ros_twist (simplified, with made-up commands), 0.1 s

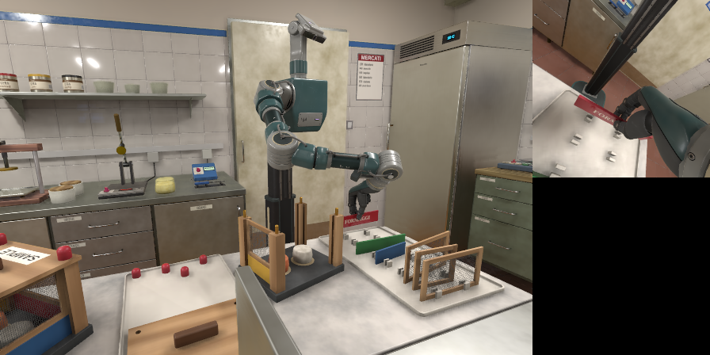R 425 -48 84, -6 2 -100, -97 24 6, 1, tips 15 39 124, 24 54 126, 6 55 125, -10 42 56, -22 42 51. Base. Camera 1026 -809 406, -82 53 -19, 55 84 -2

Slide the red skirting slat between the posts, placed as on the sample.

twist: {linear: {x: -0.004, y: -0.004, z: 0.091}, angular: {x: 0.00, y: 0.01, z: -0.09}}
gripper: {position: 0.000}
thumb: {thumb_x: 0.000, thumb_y: 0.000, thumb_z: 0.000}
index: {index_x: 0.000, index_y: 0.000, index_z: 0.000}
middle: {middle_x: 0.000, middle_y: 0.000, middle_z: 0.000}
ring: {ring_x: 0.000, ring_y: 0.000, ring_z: 0.000}
little: {little_x: 0.000, little_y: 0.000, little_z: 0.000}
cmd_vel: {linear: {x: 0.000, y: 0.000}, angular: {z: 0.00}}
